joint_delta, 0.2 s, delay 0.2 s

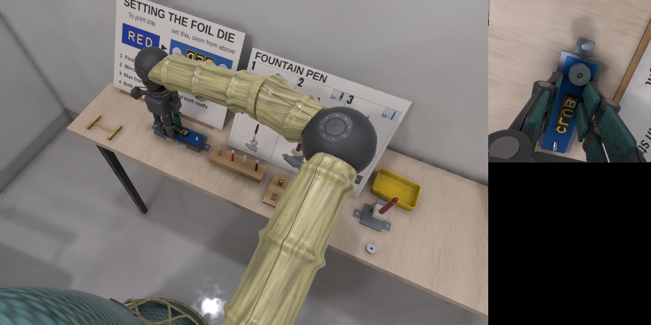R joints 108 5 73 93 108 74 -10, 660 227 52, 0 0 -100, 100 5 0, 29. Torso joints 502. Base. Camera 244 -206 801, 47 20 -86, 46 -88 5

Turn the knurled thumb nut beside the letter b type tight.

R493470504463507506493500 B500500500
